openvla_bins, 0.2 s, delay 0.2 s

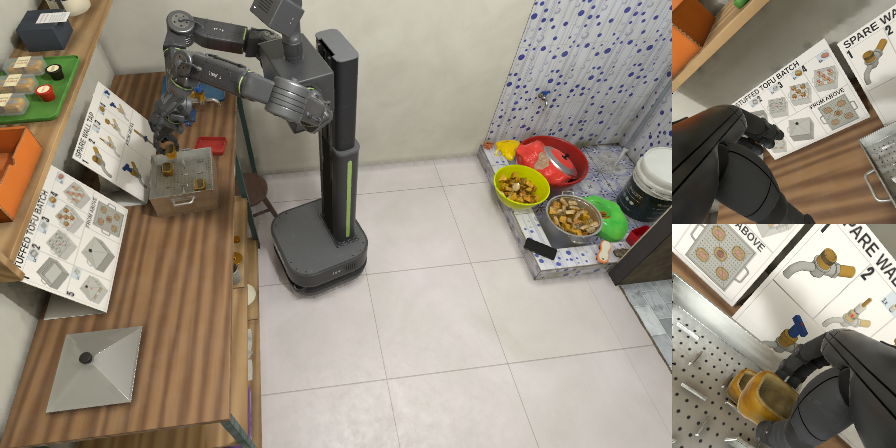R -602 -268 1575, 8 59 80, -98 17 -3, 33, tips 12 15 105, 20 61 105, 5 61 105, -8 35 51, -18 34 46. L -474 -290 1261, 0 60 80, 91 -34 25, 81, tips 13 10 103, 18 -89 104, 3 -90 105, -11 -90 102, -24 -88 86. Base. Camera 1266, 0 -60 -80

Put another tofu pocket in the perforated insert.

133 138 130 128 126 128 59 128 128 128 128 128 128 128 128 128 128 128 128 128 128 128 128 128 128 128 128 128 255 128 128 128 128 128 128 128 128 128 128 128 128 128 128 128 128 128 128
